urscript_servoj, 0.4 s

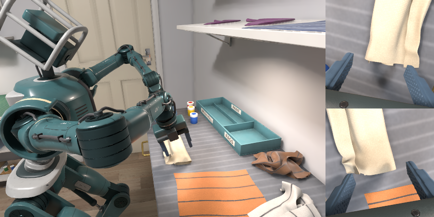R joints 108 46 -107 117 87 -68 -19, 456 -138 68, 28 14 -95, 96 0 28, 80. L joints 115 35 -114 115 90 -62 -12, 453 92 67, 28 -13 -95, -96 0 -28, 80. Torso joints 269. Base. Camera 345 -774 498, 9 92 -39, 99 -13 -7
servoj([1.8847, 0.7954, -1.8666, 2.0381, 1.5134, -1.1819, -0.3330]) # right
rq_move(70) # right
servoj([2.0007, 0.6082, -1.9962, 2.0046, 1.5672, -1.0819, -0.2076]) # left
rq_move(70) # left
set_torso([0.269])
set_base([0.000, 0.000, 0.0000])

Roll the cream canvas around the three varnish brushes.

servoj([1.8515, 0.5247, -1.8437, 1.7541, 1.7326, -1.3326, -0.3846]) # right
rq_move(80) # right
servoj([1.9456, 0.3923, -1.9604, 1.7068, 1.8329, -1.2356, -0.3557]) # left
rq_move(77) # left
